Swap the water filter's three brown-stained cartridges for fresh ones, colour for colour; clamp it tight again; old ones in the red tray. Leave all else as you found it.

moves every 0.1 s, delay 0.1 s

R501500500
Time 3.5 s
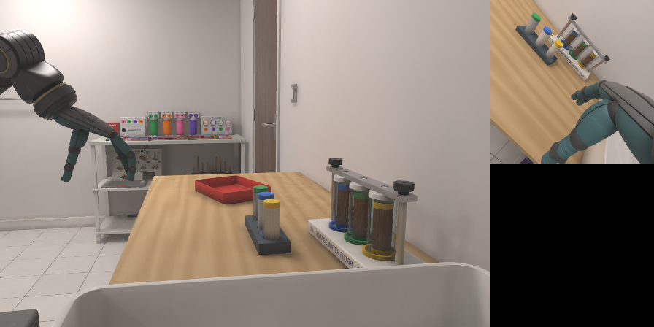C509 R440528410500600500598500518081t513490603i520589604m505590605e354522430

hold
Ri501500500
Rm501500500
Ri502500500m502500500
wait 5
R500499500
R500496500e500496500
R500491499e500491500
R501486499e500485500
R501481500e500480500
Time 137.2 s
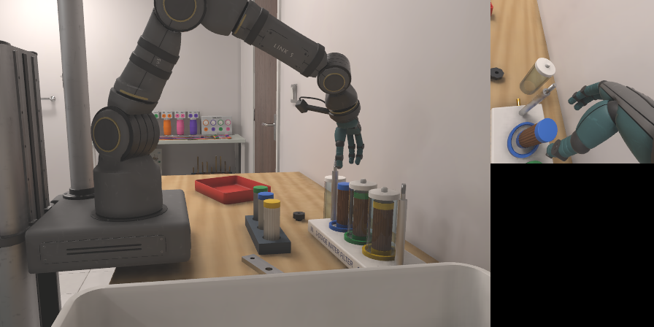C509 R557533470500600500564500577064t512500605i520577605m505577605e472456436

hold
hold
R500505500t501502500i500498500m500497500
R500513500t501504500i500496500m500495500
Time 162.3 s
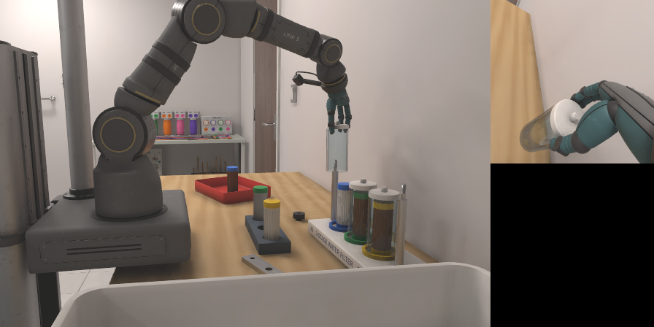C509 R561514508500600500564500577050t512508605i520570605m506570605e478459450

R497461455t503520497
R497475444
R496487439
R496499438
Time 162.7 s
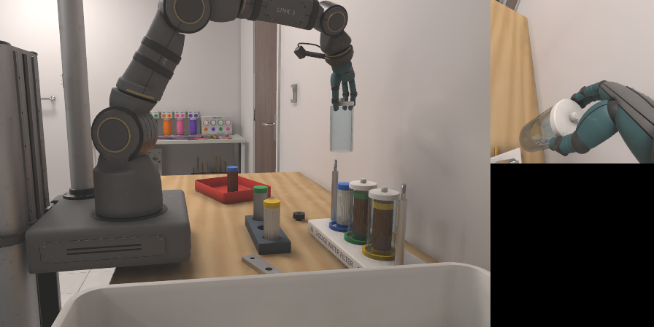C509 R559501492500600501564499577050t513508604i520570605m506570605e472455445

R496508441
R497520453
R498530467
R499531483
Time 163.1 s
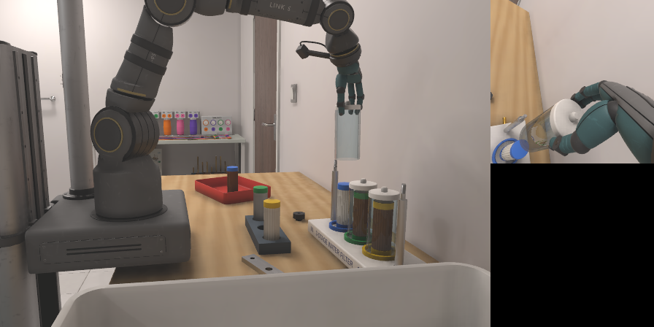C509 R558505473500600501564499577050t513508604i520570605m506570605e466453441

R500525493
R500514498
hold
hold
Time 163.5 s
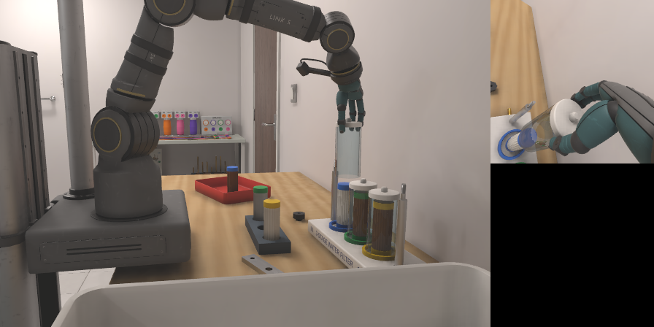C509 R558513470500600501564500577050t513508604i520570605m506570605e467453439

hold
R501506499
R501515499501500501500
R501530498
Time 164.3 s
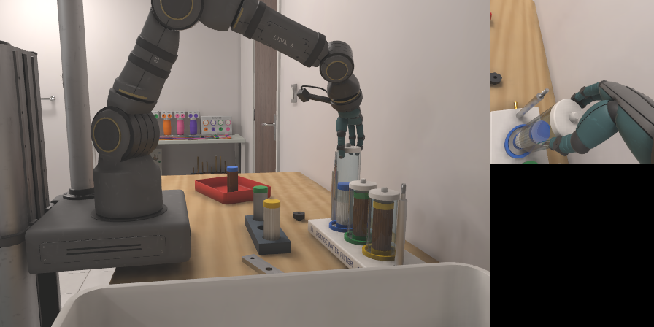C509 R558529470499600502564500577050t514508604i520570605m506570605e470455437

R500536500
R500525499
R500517499
R500510499
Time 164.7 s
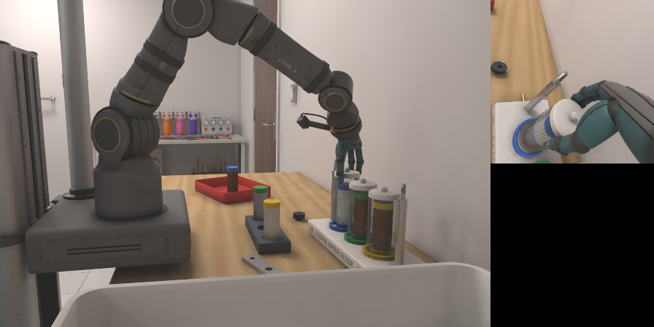C509 R558542470498600502564500577050t514508604i520570605m506570605e476459435

hold
hold
R500500500t500515499i499490499m500494500
R501499500500499500500t500505500i500497500m500498500
Rt500499500i500501500m500501500
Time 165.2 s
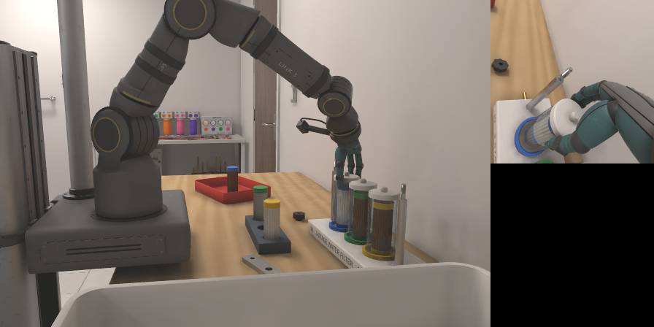C509 R558543470498600502564499577050t514507604i520570605m506570605e476459434

R501499500t500499500
R500494500t500499500i500502500m500502500
R500486499t500498500i500503500m500503500
R500473498t500495500i500506500m500506500
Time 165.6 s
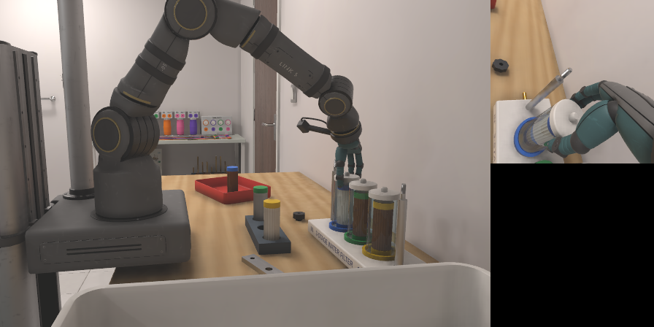C509 R558543470498600502563499577054t514505604i521572605m506571605e476459434

R501464495500501500500t500491500i500510500m500510500
R503466485499504500500t499489500i499510500m500511500
R506474473499508500500t499493500i499508500
R509486461499511499500
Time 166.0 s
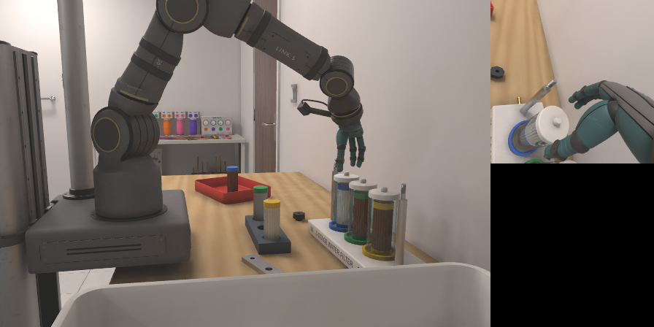C509 R558532468499600502564500577073t513496605i520582606m506581605e472456436

R510495455499512499500
R508500461499511499500
R506501472499508499500
R503500486
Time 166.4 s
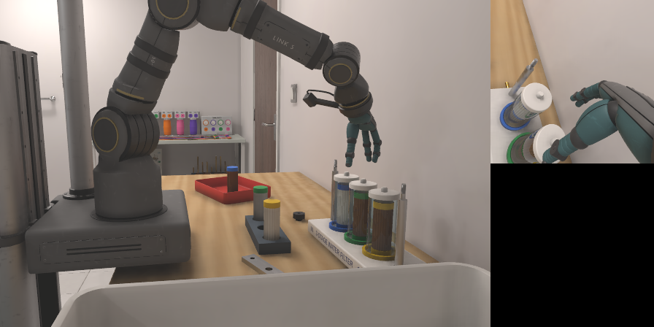C509 R561529454500600501574500567080t513493604i520586605m506585605e470456434

R502500494
hold
hold
hold
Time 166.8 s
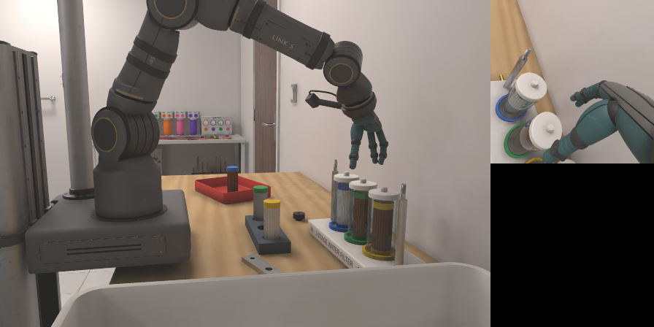C509 R562529450500600500576500565080t513493604i520586605m506585605e470456434

hold
hold
R500500501
hold
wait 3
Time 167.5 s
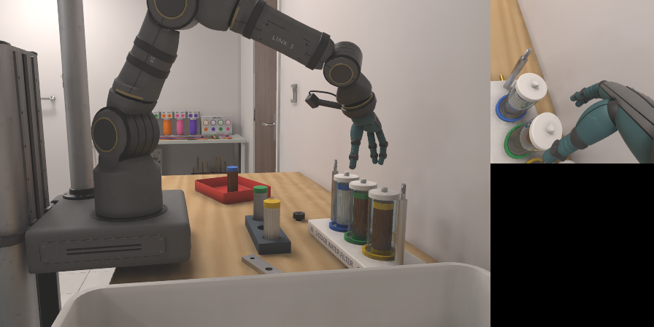C509 R562529451500600500576500565080t513493604i520586605m506585605e470456434

R499506500t500505500i500497500m500494500
R499513500
R499525500t500504500i500497500
R499533500t500502500i500496500
R499532499t500504500i500498500m500497500
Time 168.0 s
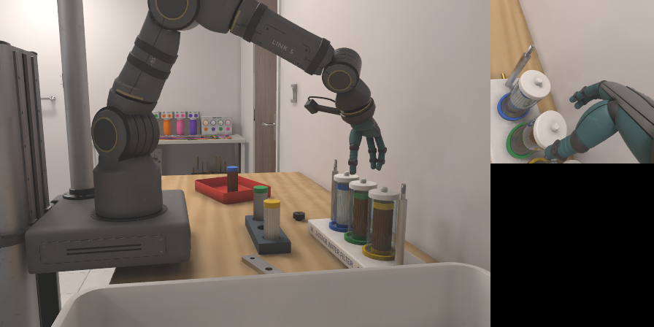C509 R561533451500600500576500565070t513498605i520582606m506580605e471456433

R499524499t500501500m499500500
R500513499t500504500i500499500m500498500
R500506500t500499500m500501500
hold
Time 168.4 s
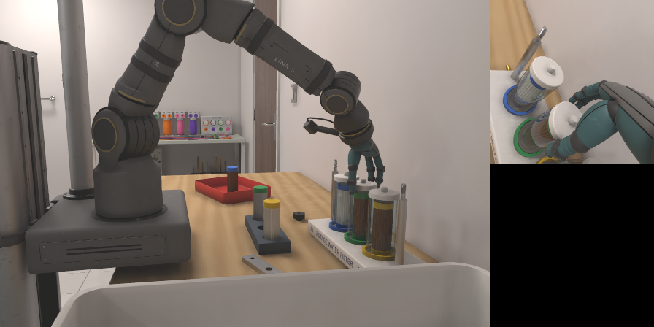C509 R561542451500600500576500565066t513501605i520580606m505578605e474458431

hold
hold
Rt500502500i500499500m500497500
Rt500508500i500493500m500491500
Rt500511500i500490500m500488500
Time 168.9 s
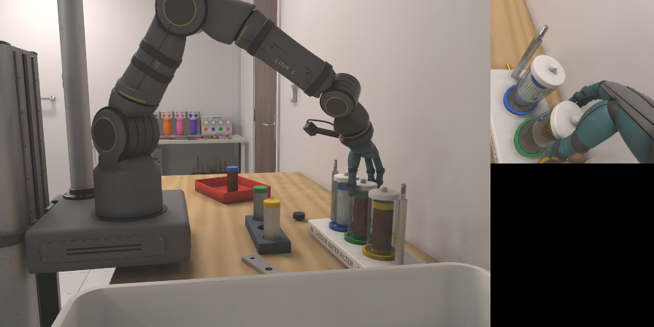C509 R561543451500600500576500565064t513501605i519578606m505577605e474459431

Rt500511500i501490500m500488500
Rt500498500i501490500m500501500
Rt500506500i500501500m500498500
Rt501516499i499499500m500494499
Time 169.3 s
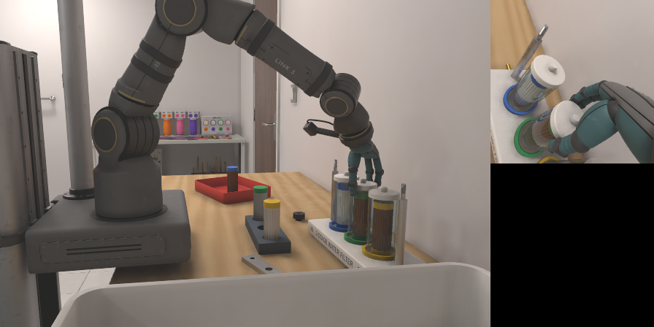C509 R561543451500600500576500565053t513504605i521568606m505570605e474459431

Rt501524497i499496499m500490498
Rt501521497i499492499
Rt501521497i499490499m500487497
R500499500
R500494500
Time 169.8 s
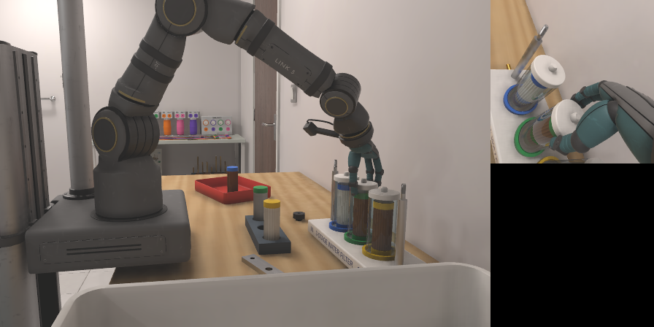C509 R561543451500600500576500565050t513508605i520571605m506570605e474459431

R500486500
R500472499
R501459499
R500447500
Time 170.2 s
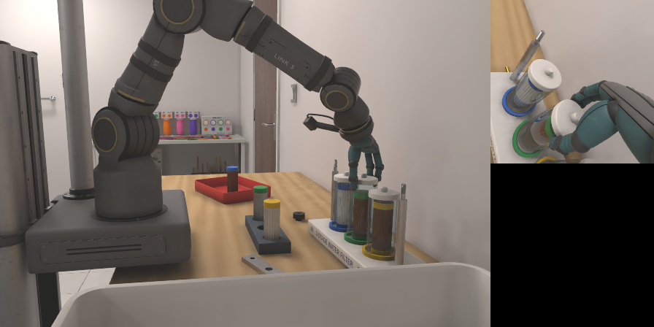C509 R561539451500600500576500565050t513508605i520570605m506570605e473457432

R500441500
R498443498500499501500
R495452494500498501500
R487469487500494500500
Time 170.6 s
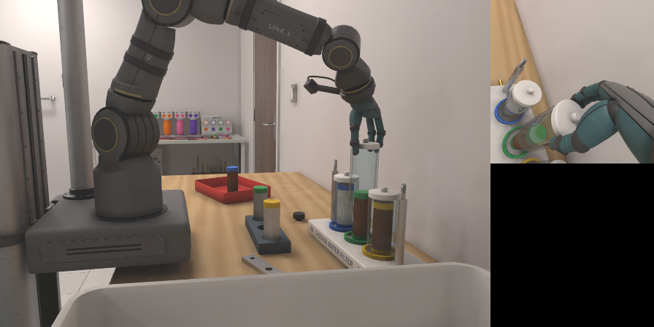C509 R561520451500600500576500565050t513508605i520570605m506570605e467454435

R477486478500490500500
R466501469501486500500
R460511463501484500500
R458521461500483500500
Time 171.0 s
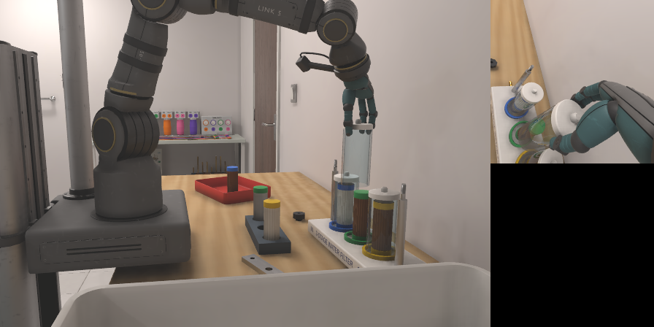C509 R554512444500600500569500572050t513508605i520570605m506570605e462452436

R460529463500483500500
R468541470500486501500
R477551479500490501500
R487558488
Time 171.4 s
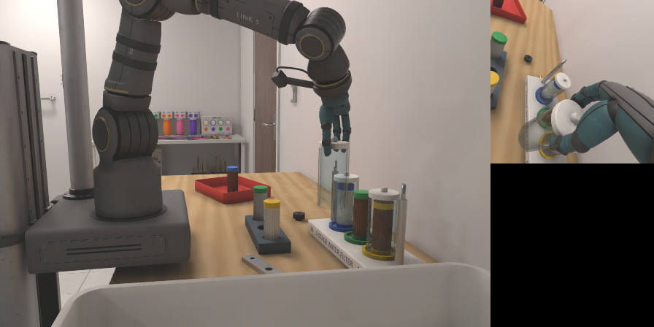C509 R540522431501600500554499584050t513508605i520570605m506570605e458451434

R494560495
R498554498
R500545500e515512481
R500532500
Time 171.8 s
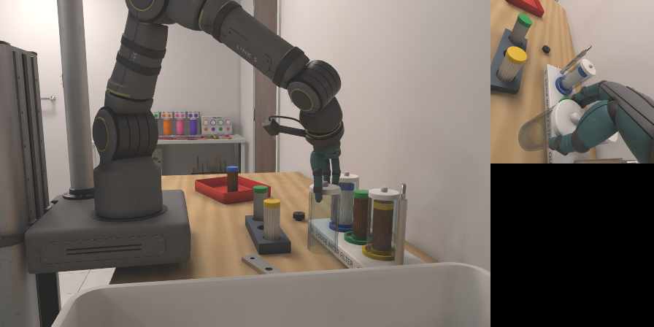C509 R536542428500600500550500587050t513508605i520570605m506570605e464455428

R500521500
R500510500
hold
hold
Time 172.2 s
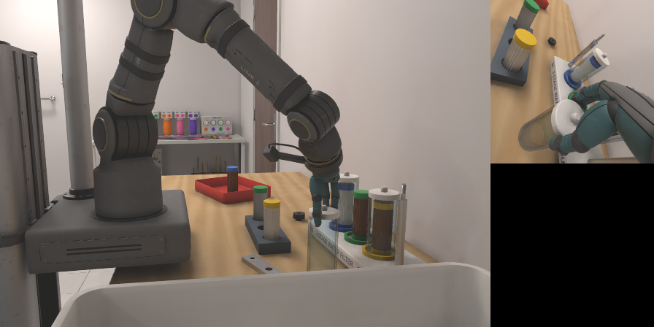C509 R536551428500600500550500587050t513508605i520570605m506570605e467457423

R501500500500499500500t500516498i499493499m500490498
Rt500505500i500498500m500497500
Rt500499500i500501500m500501500
R500499500t500499500i500502500
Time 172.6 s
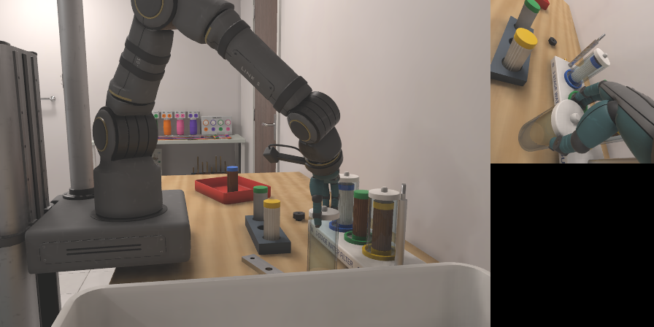C509 R536552428500600500549500587050t513507605i520570605m506570605e467457423

R500494500t500499500i500502500m500502500
R500486501t500499500i500503500m500502500
R502473501t500495500i500505500m500506500
R504463504500501500500
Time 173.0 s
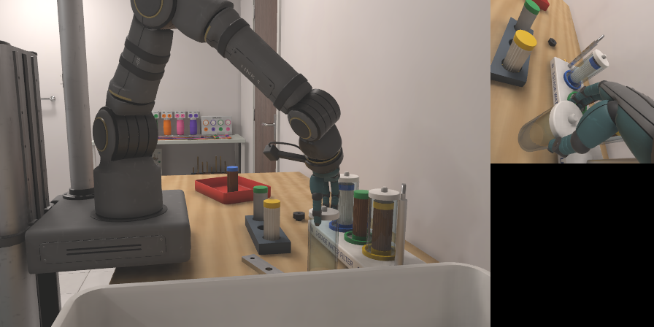C509 R536550428500600500549500587055t513505605i520573605m506573605e466457424

R513464511500505500500t500497500
R524472521500510500500
R536483531500515500500
R544489538500518500500
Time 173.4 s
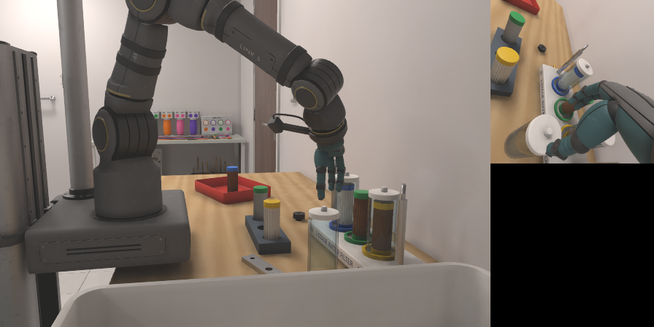C509 R540538432500600500554500584064t513501605i520577605m506578605e463454429

R546493540500519500500
R543495538501518500500
R533497530501514499500
R522498520500510499500
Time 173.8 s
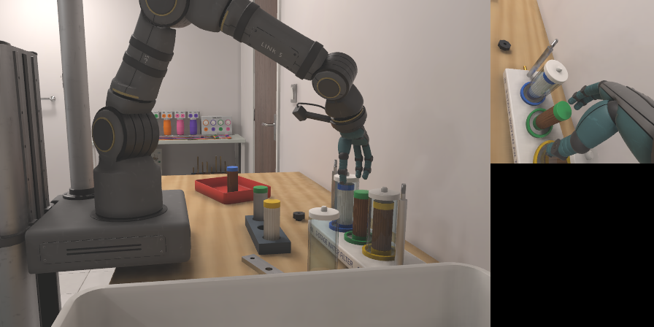C509 R555535445499600500570501571064t513501605i520577605m506578605e469455432

R512499510
hold
hold
hold
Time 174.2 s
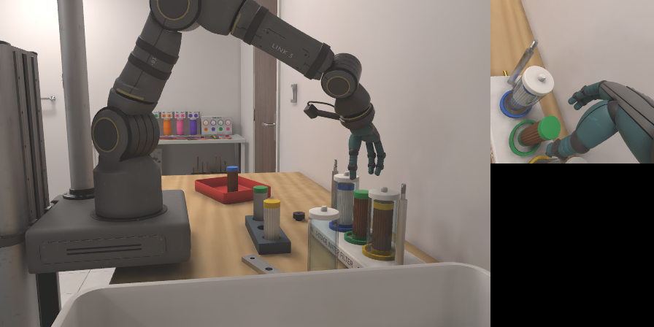C509 R561534450500600500576500565064t513501605i520577605m506578605e471456434

hold
R500505500t500504500i500495500m500495500
R500513500
R500525500t500504500i500495500m500495500
R500533500t500504500i500496500m500495500
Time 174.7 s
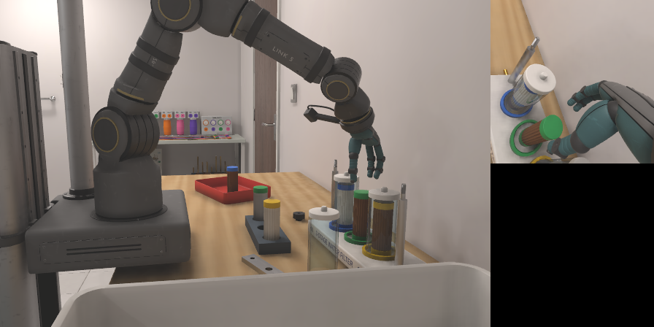C509 R561537450500600500576500564057t513504605i520573605m506574605e472457434

R500532500t500504500
R500525500t500502500m500499500
R500513500t500509500i500495500m500496499
Rt500501500i500499500m500499500
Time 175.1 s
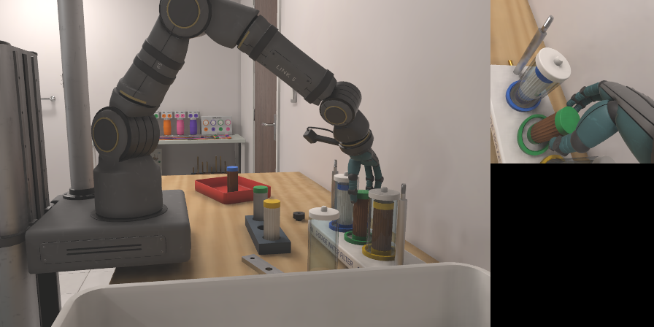C509 R561547450500600500576500564049t513508605i520569605m506570605e476460431

R500501500i500501500m500501500
Rt499498500m500502500
hold
Rt500503500i500497500m500497500
Rt500508500i500491500m500491500
Rt500512500i500488500m500488500
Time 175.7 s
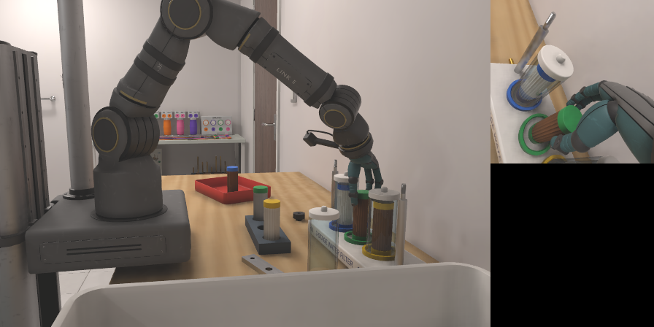C509 R561548450500600500576500565047t513510605i520569605m506569605e476460431

Rt500512500i500488500m500488500
Rt500503500i500494500m500494500
Rt501512497i499495498m500496498
Rt502526491i498489496m499491495
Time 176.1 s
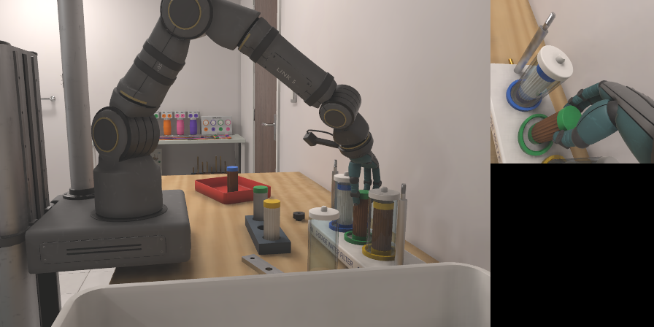C509 R561548450500600500576500565031t513516605i521559606m506559606e476460431

Rt504535486i497485495m499486494
Rt504533487i498484495m499486494
Rt504534486i498481494m500483493
hold
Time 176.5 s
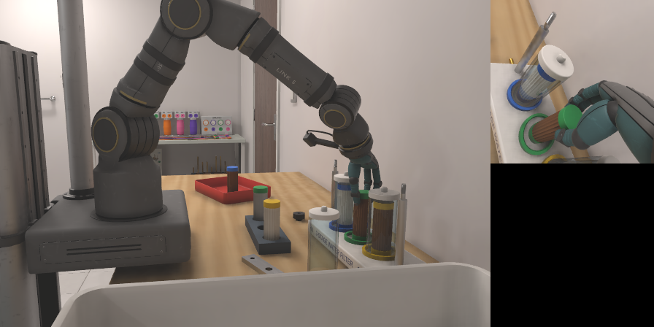C509 R561548450500600500576500565028t513519604i521560605m505560605e476460431

Ri497481494
R500499500
R500495500
R500490500
R500484500
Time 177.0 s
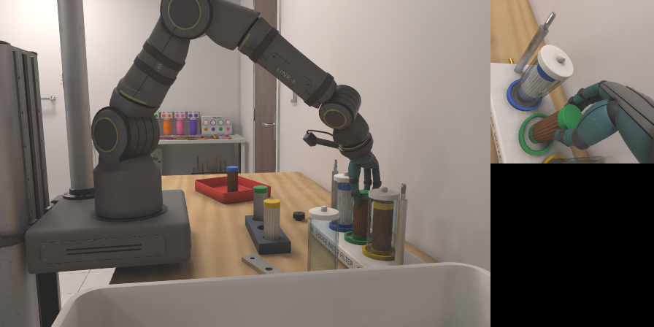C509 R561548450500600500576500564028t513519604i521559605m506560605e476460431

R500477500
R500469500
R500457500
R500447499
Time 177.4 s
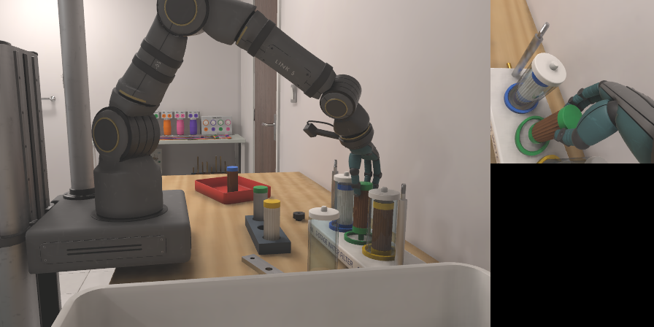C509 R561542450500600500576500565028t513519604i521559605m506560605e474458432

R500444499
R499439501
R497438506500498501500
R493441517501495501500
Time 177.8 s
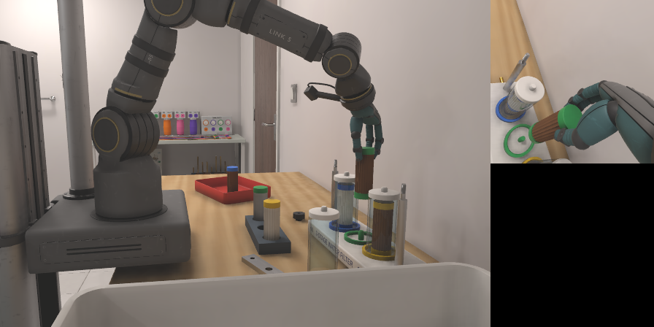C509 R561523450500600500576500565028t513519604i521559605m506560605e468454436

R489451530500492500500
R483467544500488500500
R479483554500485500500
R476497559501483501500
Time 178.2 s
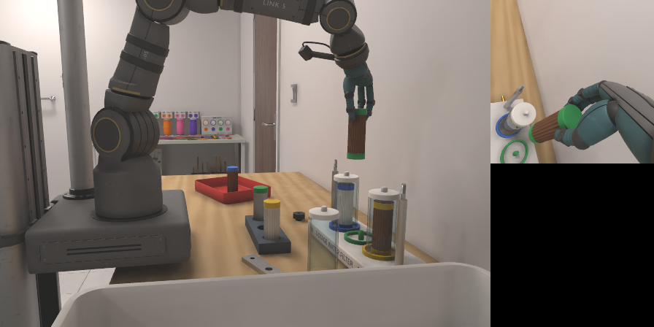C509 R558505459500600500571500571028t513519604i521559605m506560605e463452440

R476505561501483500500
R476508561500483500500
R475509561500483500500
R475509560500483500500
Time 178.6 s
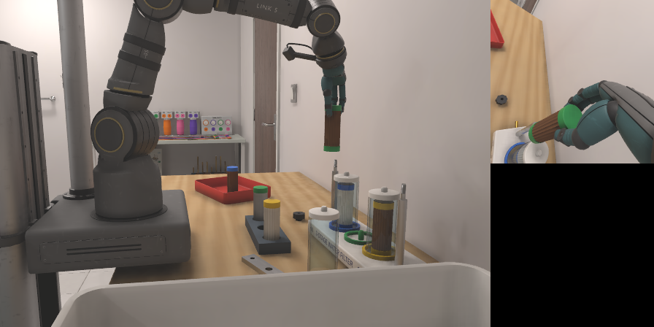C509 R548505483500600500553500585028t513519604i521559605m506560605e461451444

R474510560501483500500
R473509560501483500500
R471509559500483500500t505534486
R470509558500483500500
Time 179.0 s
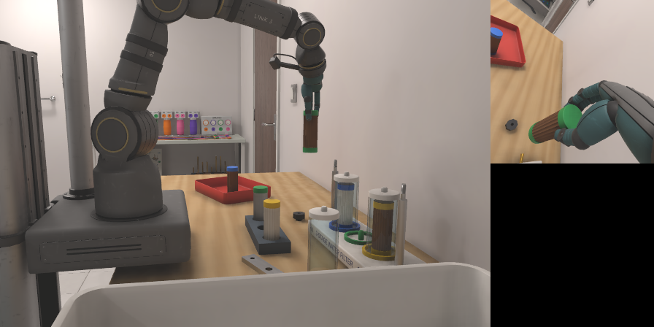C509 R540508502500600500536500593028t513519604i521559605m506560605e462451447

R468509557500483500500
R467509556501483500500
R466509555501483500500
R464509554501483500500
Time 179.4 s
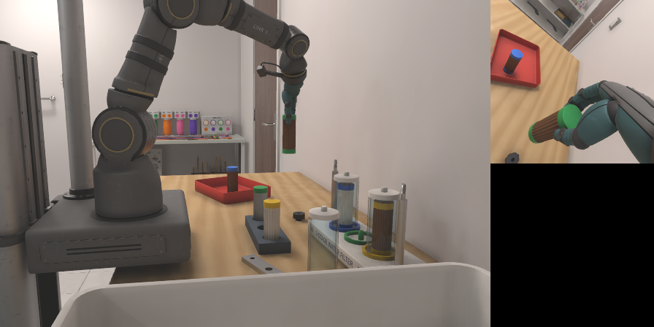C509 R529512523500600500516500599028t514519605i521559605m506560605e466453450

R463509554500483501500
R461508553500483500500
R460509552500483500500
R459509550501483500500
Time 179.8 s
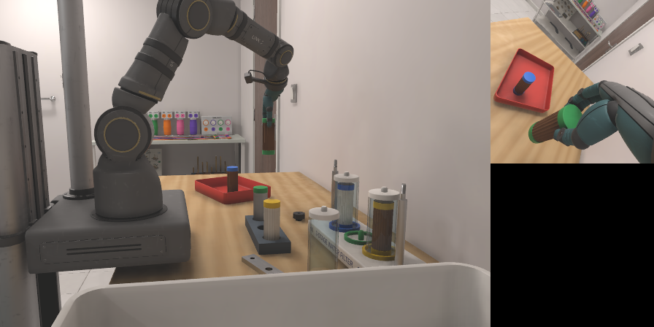C509 R516515542500600500496500600028t514519605i521559605m506560605e471456457

R458509550501483500500
R458508549501483500500
R458508549500483500500
R458508549500484500500
